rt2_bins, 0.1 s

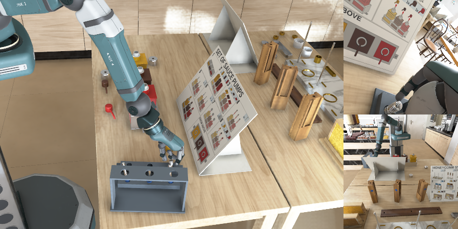R 459 -464 855, 0 0 -100, 63 -77 0, 15, tips 15 26 125, 15 68 126, 7 44 74. Base. Camera 24 -1144 1723, 41 65 -64, 88 -48 7

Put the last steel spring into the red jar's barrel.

0 128 128 128 128 128 128 239 128 129 128 128 126 128 128 128 128 128 128 128
